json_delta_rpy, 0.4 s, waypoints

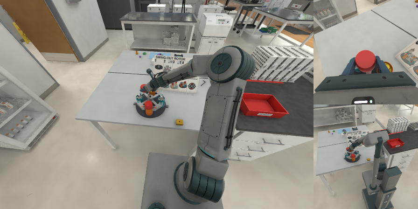R 593 315 163, 38 64 -67, 86 -52 0, 58. Base. Head 6 50. Camera 0 158 690, 64 7 -76, 11 -99 0

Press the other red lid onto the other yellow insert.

{"arm": {"position": {"x": 5.2, "y": -47.1, "z": -6.5}, "rotation": {"roll": 0.0, "pitch": -0.1, "yaw": -1.9}, "grip": 0.44}}
